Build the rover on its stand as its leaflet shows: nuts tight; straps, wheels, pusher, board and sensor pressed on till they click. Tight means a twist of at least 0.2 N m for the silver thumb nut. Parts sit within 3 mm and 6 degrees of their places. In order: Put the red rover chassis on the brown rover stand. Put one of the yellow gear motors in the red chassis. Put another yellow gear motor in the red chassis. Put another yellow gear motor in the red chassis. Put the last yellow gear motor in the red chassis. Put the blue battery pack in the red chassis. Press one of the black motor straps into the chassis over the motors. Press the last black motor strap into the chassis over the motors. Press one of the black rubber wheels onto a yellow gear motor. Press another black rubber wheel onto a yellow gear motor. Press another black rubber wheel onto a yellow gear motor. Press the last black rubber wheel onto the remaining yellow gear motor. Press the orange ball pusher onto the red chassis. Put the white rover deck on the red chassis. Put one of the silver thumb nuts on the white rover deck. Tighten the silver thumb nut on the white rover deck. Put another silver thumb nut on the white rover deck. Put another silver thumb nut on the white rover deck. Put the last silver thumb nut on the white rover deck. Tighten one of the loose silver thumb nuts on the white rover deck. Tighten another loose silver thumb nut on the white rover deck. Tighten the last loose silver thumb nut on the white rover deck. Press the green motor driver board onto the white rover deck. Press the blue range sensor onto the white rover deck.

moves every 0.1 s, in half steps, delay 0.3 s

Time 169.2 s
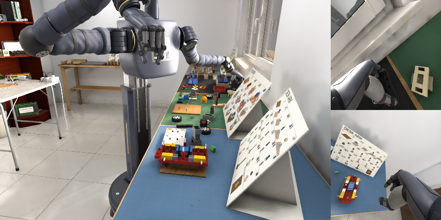C519 R488518412500600500583500444016t515525624i515569626m506544574r490540566l478539559e397507435 L637602679500600500403500523057t515504625i515409627m506455563r490457556l478458551e546544651

L496392488500502500500
L496392488
L495394490500502500500
L496394488
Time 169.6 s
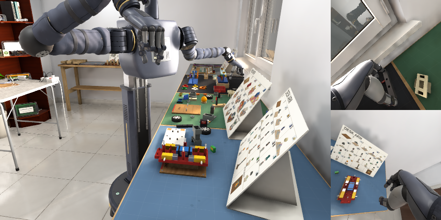C519 R488518412500600500583500444016t515525624i515569626m506544574r490540566l478539559e397507435 L637582677500600500403500524057t515504625i515409627m506455563r490457556l478458551e542537655

L494394487500502500500
L494394482499504502500
L492402467499506502500
L489416446498510499500
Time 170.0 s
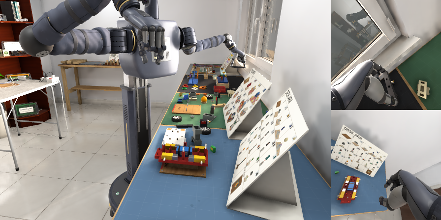C519 R488518412500600500583500444016t515525624i515569626m506544574r490540566l478539559e397507435 L635555674501600501403500525057t515504625i515409627m506455563r490457556l478458551e540525659

L483442424498514499500
L482468407500516500500
L482488395500516500500
L482498392499518502500
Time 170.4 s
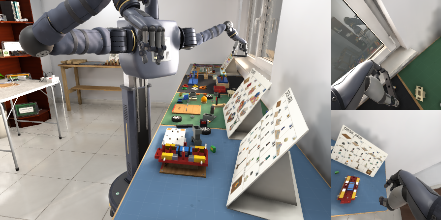C519 R488518412500600500583500444016t515525624i515569626m506544574r490540566l478539559e397507435 L633537663501600500405501532057t515504625i515409627m506455563r490457556l478458551e539518660

L480502394497518501500e497516498
L480502394498518499500
L480500394498518499500
L482500392499518502500
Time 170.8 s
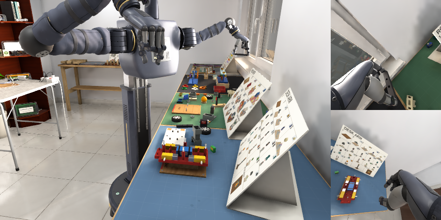C519 R488518412500600500583500444016t515525624i515569626m506544574r490540566l478539559e397507435 L629535642500600501410500543057t515504625i515409627m506455563r490457556l478458551e537519660

L482500392499518502500
L482500392498518499500e525502497
L480500394498518499500t503460499i501527500e531502496
L478500395498518499500e537496492
